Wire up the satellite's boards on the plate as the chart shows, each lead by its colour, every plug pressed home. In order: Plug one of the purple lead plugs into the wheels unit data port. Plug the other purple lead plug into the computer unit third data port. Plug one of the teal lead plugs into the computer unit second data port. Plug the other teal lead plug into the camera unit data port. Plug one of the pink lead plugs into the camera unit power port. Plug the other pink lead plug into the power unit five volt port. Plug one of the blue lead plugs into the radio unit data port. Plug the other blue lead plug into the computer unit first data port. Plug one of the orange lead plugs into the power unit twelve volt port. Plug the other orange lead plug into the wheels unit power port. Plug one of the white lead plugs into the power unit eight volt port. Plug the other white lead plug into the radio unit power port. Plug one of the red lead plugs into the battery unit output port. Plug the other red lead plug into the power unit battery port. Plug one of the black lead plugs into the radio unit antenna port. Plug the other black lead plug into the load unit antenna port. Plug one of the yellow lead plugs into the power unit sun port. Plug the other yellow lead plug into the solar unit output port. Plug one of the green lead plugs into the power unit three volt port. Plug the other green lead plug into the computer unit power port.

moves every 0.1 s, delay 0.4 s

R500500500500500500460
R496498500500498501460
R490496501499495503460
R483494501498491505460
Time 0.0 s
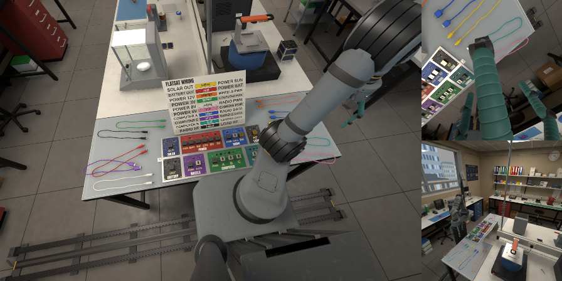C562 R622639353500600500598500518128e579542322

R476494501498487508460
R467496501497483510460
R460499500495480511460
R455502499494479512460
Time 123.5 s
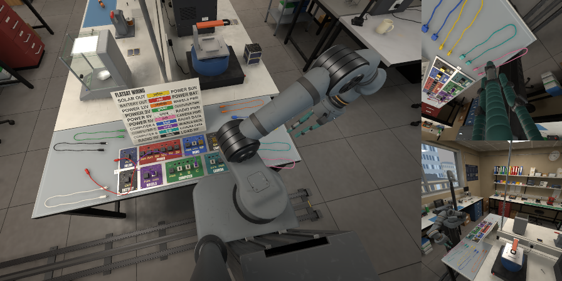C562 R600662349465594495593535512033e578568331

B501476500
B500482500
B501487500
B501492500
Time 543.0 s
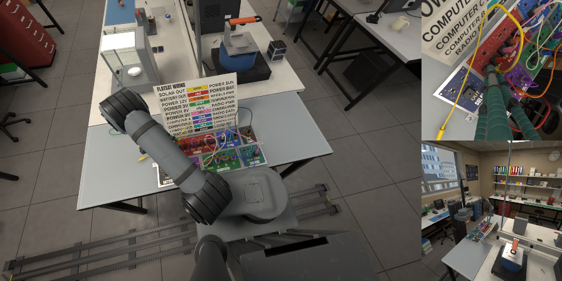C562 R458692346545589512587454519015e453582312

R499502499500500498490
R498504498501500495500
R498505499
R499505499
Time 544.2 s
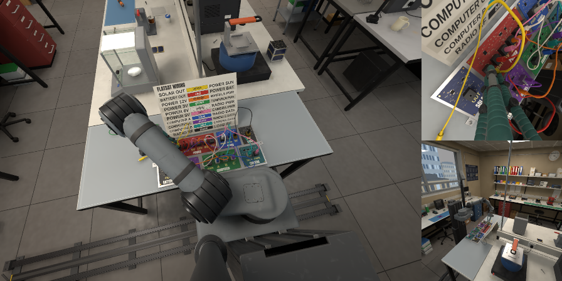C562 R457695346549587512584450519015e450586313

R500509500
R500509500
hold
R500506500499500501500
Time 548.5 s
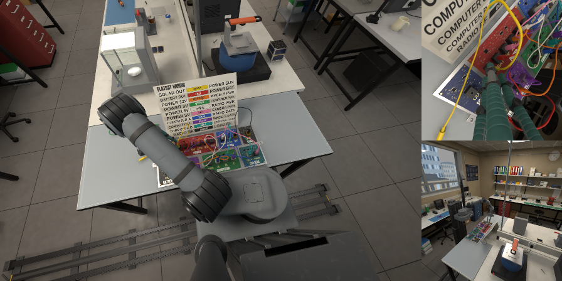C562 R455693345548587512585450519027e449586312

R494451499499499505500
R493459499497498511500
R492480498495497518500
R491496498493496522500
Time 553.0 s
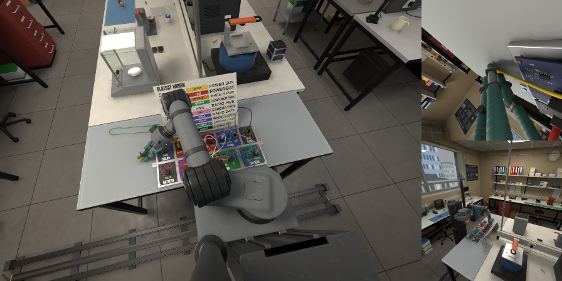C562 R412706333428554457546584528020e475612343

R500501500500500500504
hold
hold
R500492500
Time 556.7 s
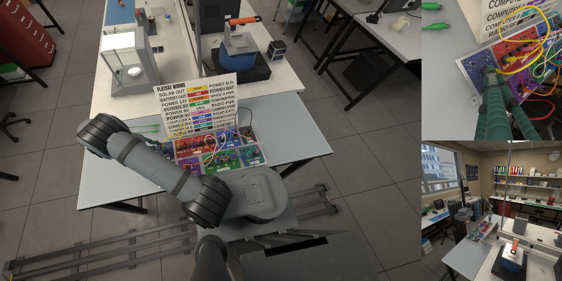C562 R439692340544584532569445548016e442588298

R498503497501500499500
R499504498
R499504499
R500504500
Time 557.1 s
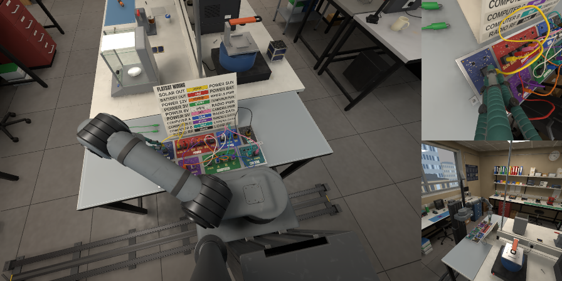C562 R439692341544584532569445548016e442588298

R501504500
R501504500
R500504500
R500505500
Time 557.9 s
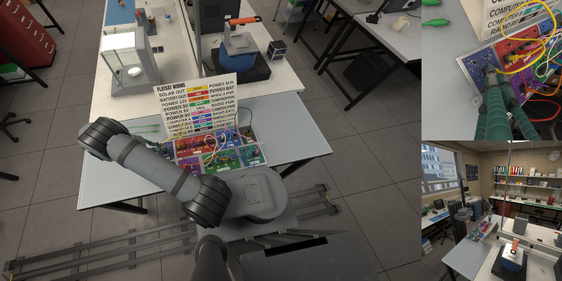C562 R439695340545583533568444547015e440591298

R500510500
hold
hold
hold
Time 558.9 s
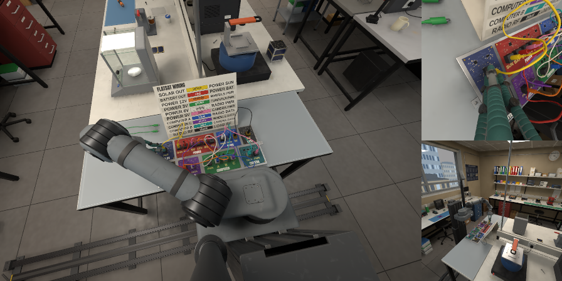C562 R438697340546582534568443547015e439593298

hold
hold
hold
hold
hold
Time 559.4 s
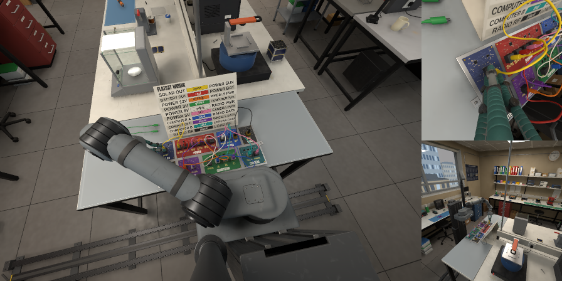C562 R439697340545583533568445548015e440592298

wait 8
R501499500500500500512
hold
R500497499
R498495498
R493490495
R488485492
R485481489
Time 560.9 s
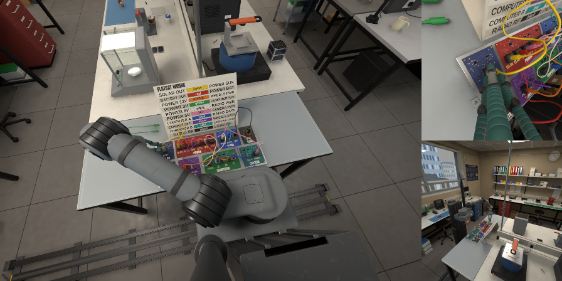C562 R439697340545583532568445548021e441592298

R484478488
R488470492
R495462497500499500500
R502453502498495502500
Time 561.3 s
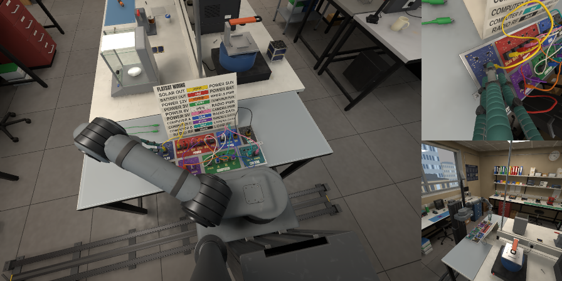C562 R436692338545583533568445548027e440589296

R507451504496490505500e529452492
R514465509493485507500e537455495
R519483512491481508500
R523494515489479508500
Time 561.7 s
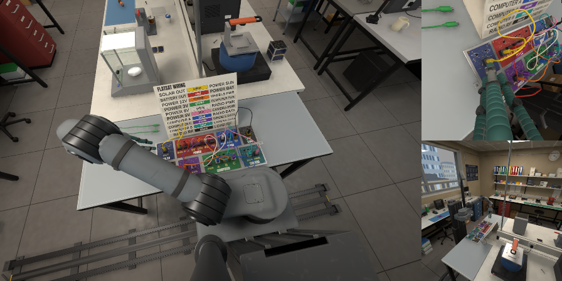C562 R431677334543584533568446549027e441582293

R524497517488479508500
R525497518487479507500
R526498518487479506500
R526499519487479505500
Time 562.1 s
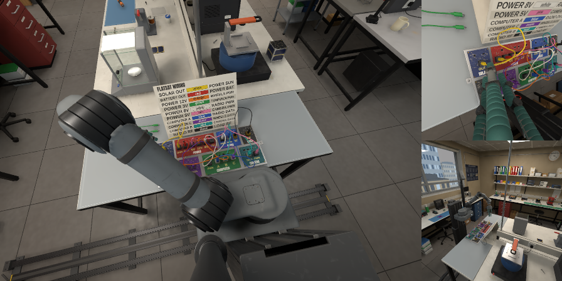C562 R437664339525591532558460571027e456562291

R526499520486479504500
R527500520485479503500
R527500519485479502500
R527500519485479501500
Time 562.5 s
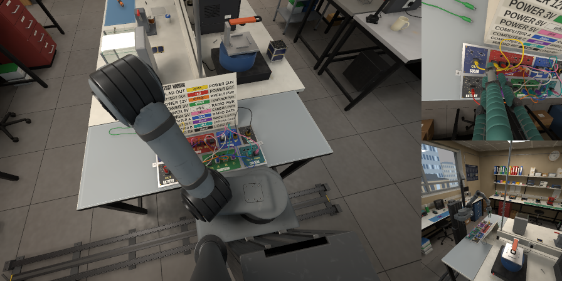C562 R449663346507598519535479592027e471552300

R527501520485479500500
R527501520485479499500
R527501520486479498500
R524501517488481498500
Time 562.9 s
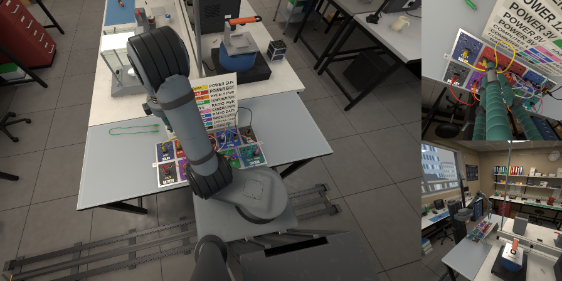C562 R460663355500600500504500600027e482550316

R521501514490484497500
R515500510492488497500
R511500507495491498500
R506501504498495499500
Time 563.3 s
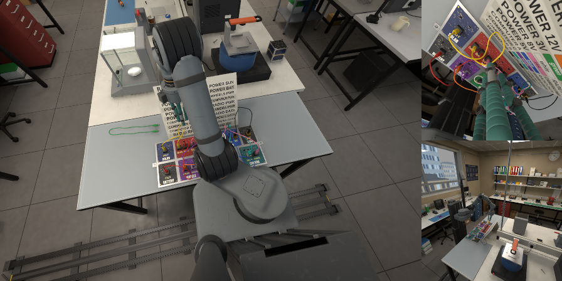C562 R472663363506598479474522594027e487555334

hold
hold
hold
hold
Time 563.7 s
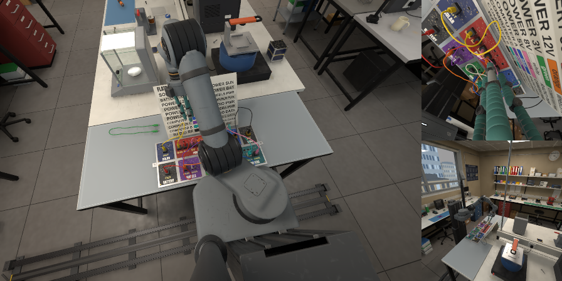C562 R477663367513595471460532586027e489561345

B500501500
B500505500
B499512500
B499520500
B499529500
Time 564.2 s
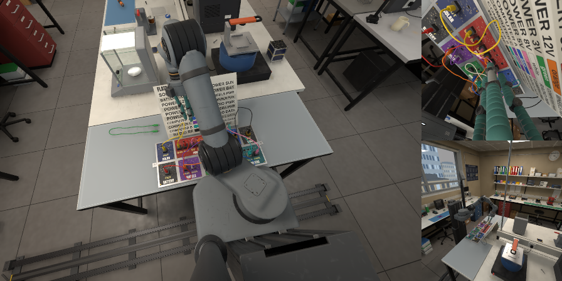C562 R478663368513595471459532585027e489561345

B498537500
B498544500
B498551501
B497557501
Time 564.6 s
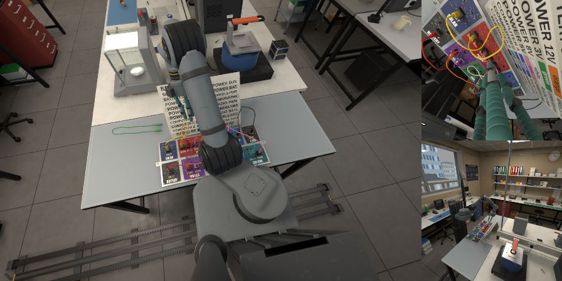C562 R478663368513595471459532586027e490561346

B497561500
B497564500
B497567501
B497569501
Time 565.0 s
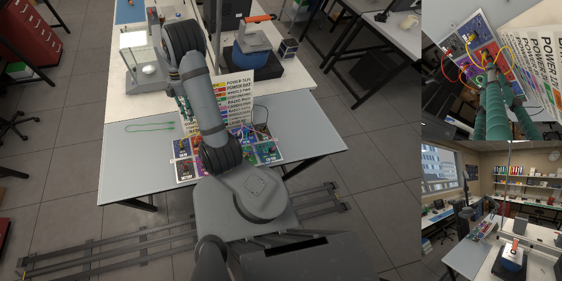C562 R478663368513595471459532585027e488561345

B497570500
B497570500
B497569500
B497566501
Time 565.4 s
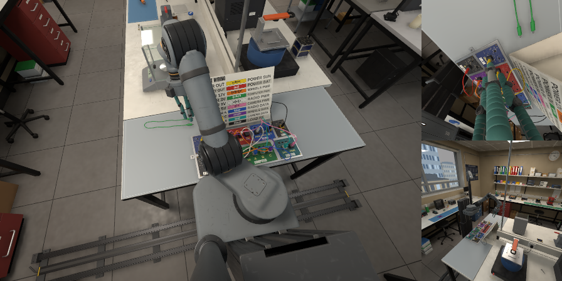C562 R478663368513595471459532585027e492561346

B497562501
B498558500
B498552500
B498546500
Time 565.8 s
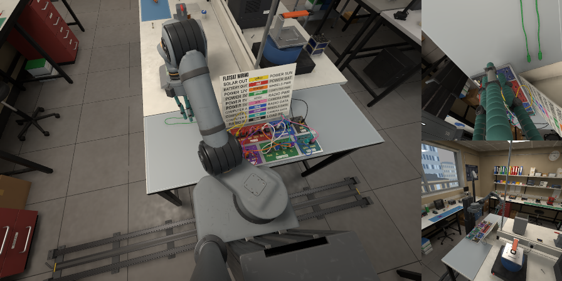C562 R478663368514595471459532585027e493561346

B499539500
B499532500
B498524500
B499516500
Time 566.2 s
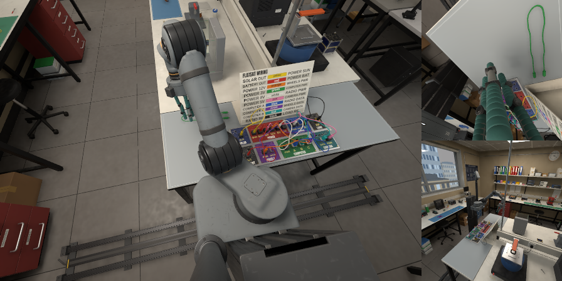C562 R478663368514595471459532585027e489561345

B500507500
hold
hold
hold
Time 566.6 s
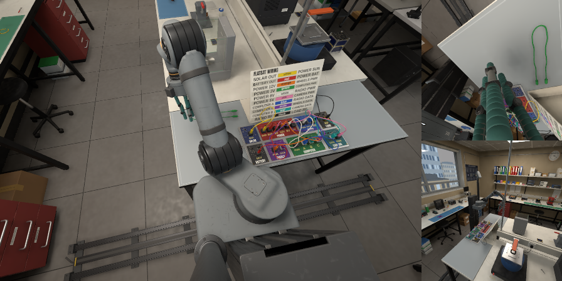C562 R478663368514595471459532585027e490561346

hold
R503500503498497499500
R510500507496493497500
R516501512493489496500
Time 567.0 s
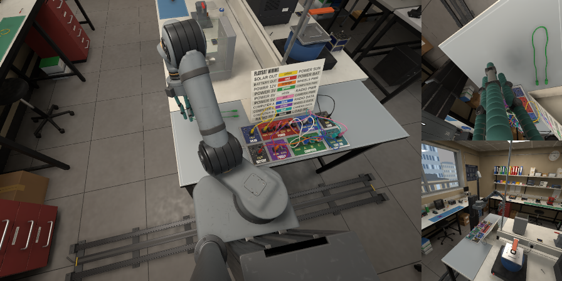C562 R478663368514595471459532585027e489561345

R519501514491486495500
R524501517490482493500
R528501520490479491500
R530501521490478490500
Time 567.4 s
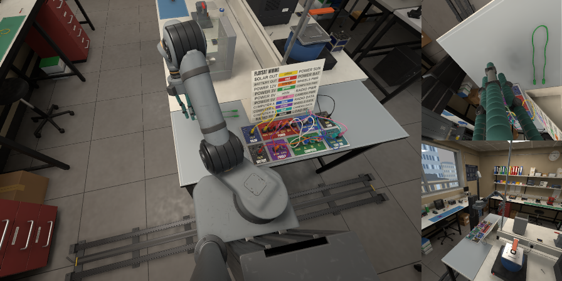C562 R481663370518593468454537581027e489563348

R531501522490477489500
R531501522491477488500
R530503521492477487500
R530507521493477486500
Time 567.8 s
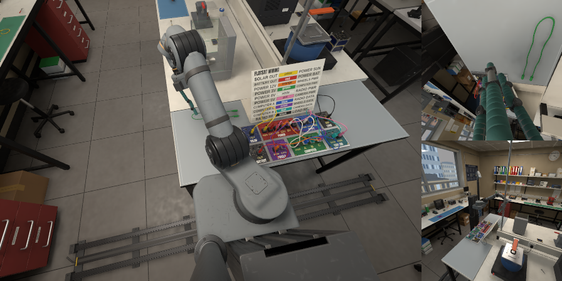C562 R491663378538585463440553560027e488574358

R531512522495477485500
R532522523496477485500
R531532522497477486500
R528543519498480488500
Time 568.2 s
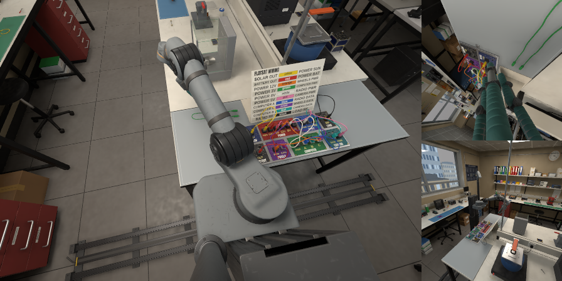C562 R504664387563571470436570530027e486587363

R523550516499484491500
R518549512500488494500
R514544508501492496500
R510534504501495498500
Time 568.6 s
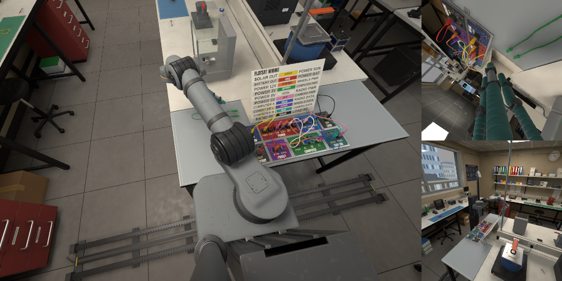C562 R518675397584554490447584506027e482598365

R507524502
R503513501
hold
hold
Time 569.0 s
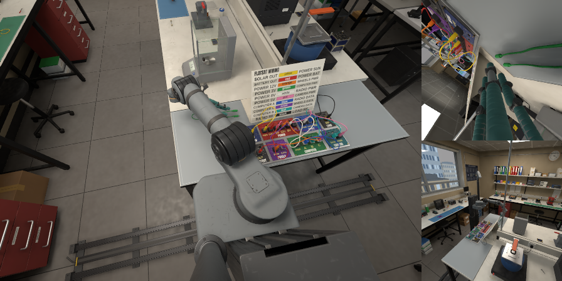C562 R525693401589545502455589498027e482618365

hold
R513504502500499501500
R525508504500498501500
R529510504500498500500
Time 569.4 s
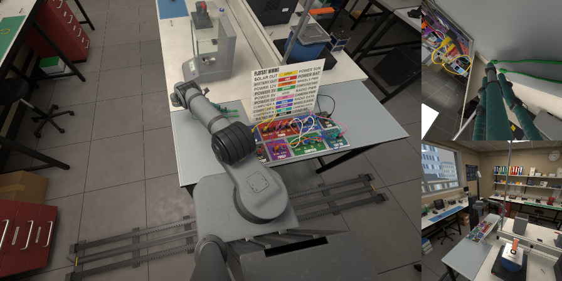C562 R527699401589545504455589498027e483624365

R524510503500497500500
R516509501
R508508501
R503507500
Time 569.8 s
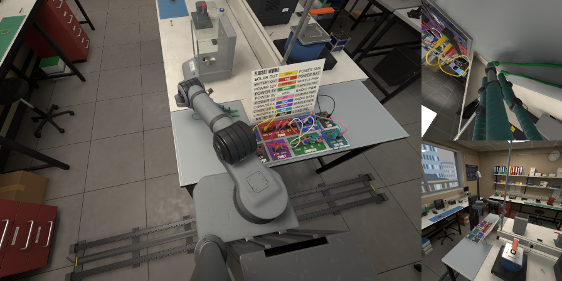C562 R534702402589545506455589497027e486622367

R501505500
R500503500
hold
hold
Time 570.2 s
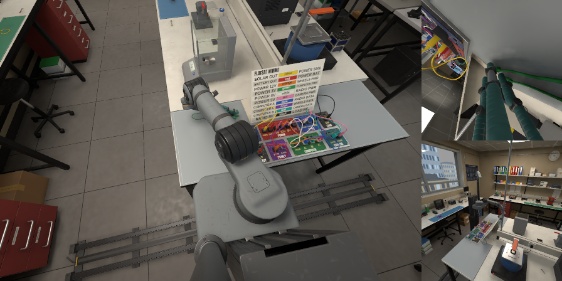C562 R540705403589545508455589496027e490623369

R501503500499500501483
hold
hold
R501502499500500500500
hold
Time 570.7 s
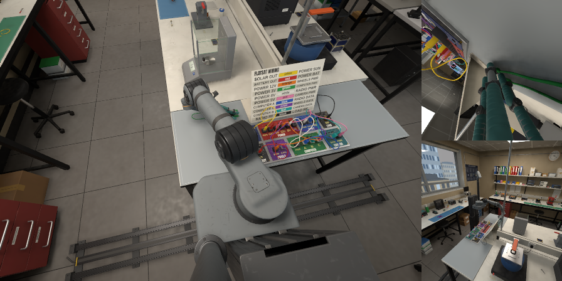C562 R540706403589545508455589497027e490625369

hold
hold
R501501499499500500504
hold
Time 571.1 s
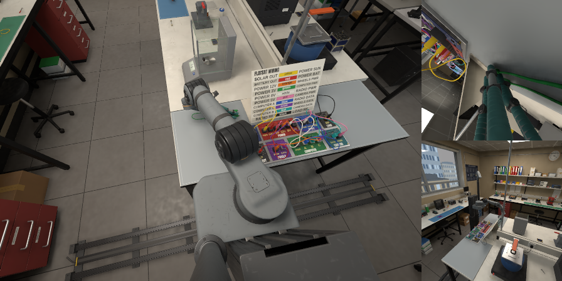C562 R540707403589546508455589496016e491624369

hold
R501491499
R501481500
R502468501500501501500
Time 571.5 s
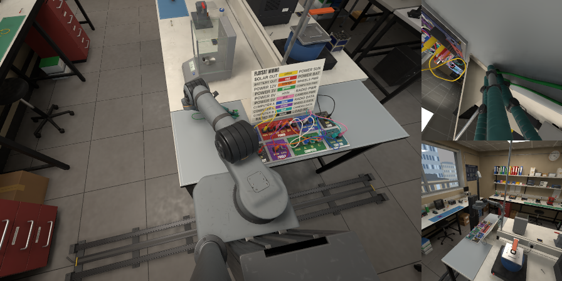C562 R540707403589545508455589496015e491624369

R504459500500501502500
R507449500500501503500
R512443500500503504500
R519442499499507507500
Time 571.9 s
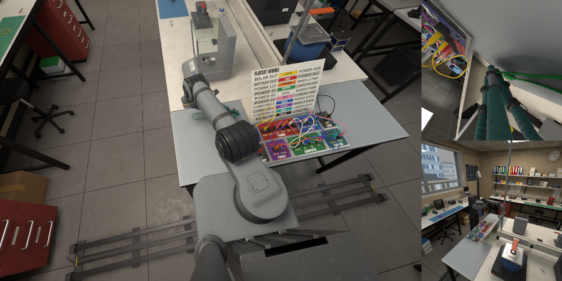C562 R541701403588546508454589495015e490619370

R525445499499510509500
R531455498500516511500
R535467497501521513500
R536481497502523514500
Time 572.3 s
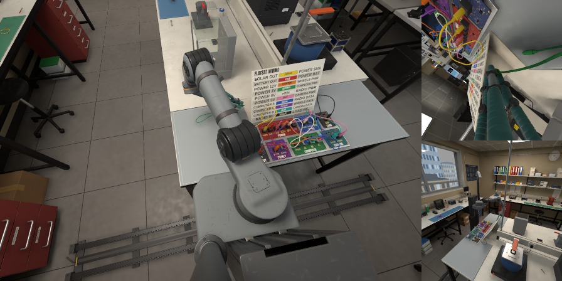C562 R545679403585552506448585497016e495594371

R535491497503523514500
R532497497504523513500
R529498496505524512500
R526499496506524510500
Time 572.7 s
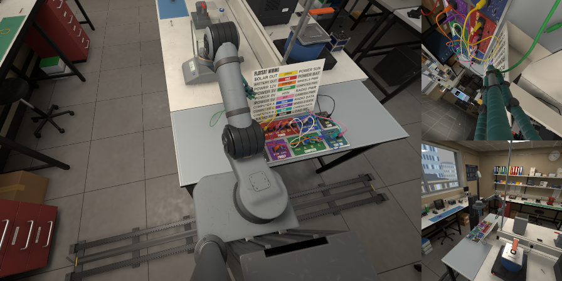C562 R558661402573567487434574512016e512574369

R525500496507524509500
R523500495507524508500
R522499495508524508500
R521499495508525507500e532501495
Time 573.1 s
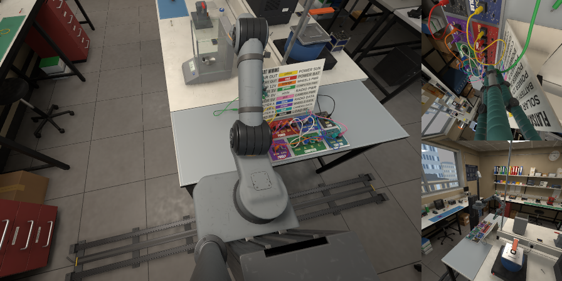C562 R571659401550581470430559541015e533572371

R520500496509525506500
R518501496509525505500
R518500495509525504500
R518500495509525503500
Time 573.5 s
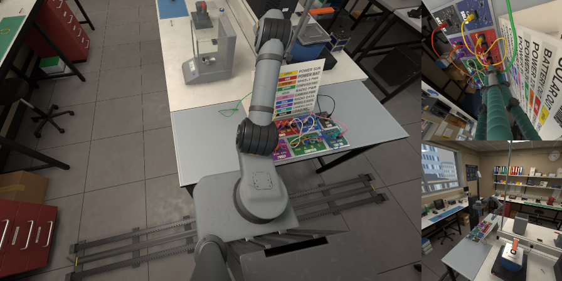C562 R581659399527589465444545570015e549572371

R518500495509525502500
R516500495509525501500
R515500495510525500500
R515500495509525499500
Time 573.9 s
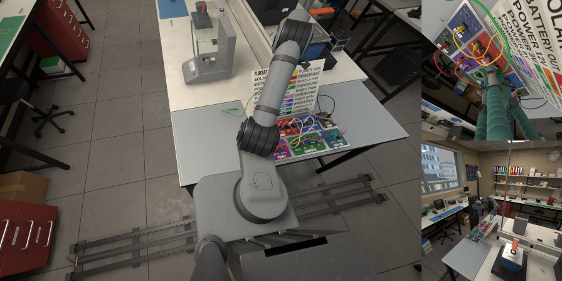C562 R588659397510595469469532589015e562572368

R514500495509526498500
R514501496509525498500
R514501495508525497500
R513500495507525496500
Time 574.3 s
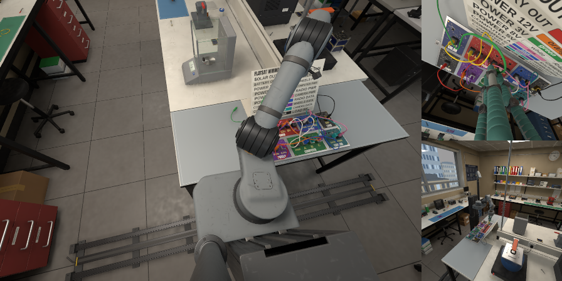C562 R596660395497599483509517598015e569568361

R513500495507525495500
R513500496507525494500e490497487
R512500496506525494500
R512500496506525493500
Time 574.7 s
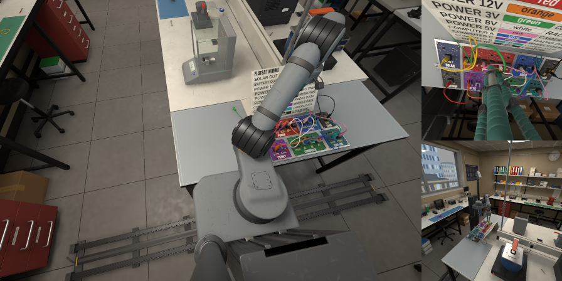C562 R602660393496600496542505590015e571564354

R513500495505526493500
R512500495504526493500
R512500496503525492500
R512501497502525492500
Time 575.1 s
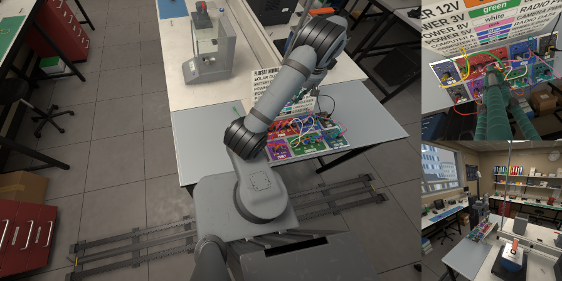C562 R608660391506600507576491564015e568562348

R511500497502526492500
R511500496501526491500
R511500496500526491500
R510500497499526492500
